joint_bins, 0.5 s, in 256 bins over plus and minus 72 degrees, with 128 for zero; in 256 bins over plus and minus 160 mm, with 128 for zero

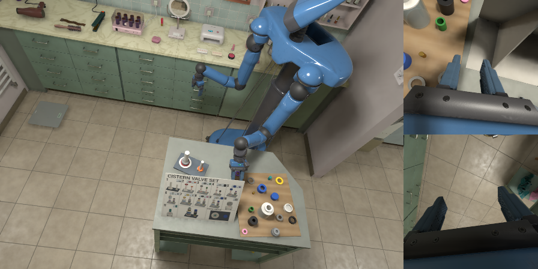R joints 34 -6 118 0 -112 -34, 335 -389 837, 0 0 -100, 0 100 0, 94. L joints 10 13 112 -33 -95 -139, 542 417 976, 30 60 -74, 89 -46 -1, 38. Torso joints 673. Base. Camera 1170 714 2287, -38 -41 -83, -86 49 15

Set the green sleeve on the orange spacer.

128 128 128 128 128 128 255 154 130 114 137 149 119 102 128 128 128 128
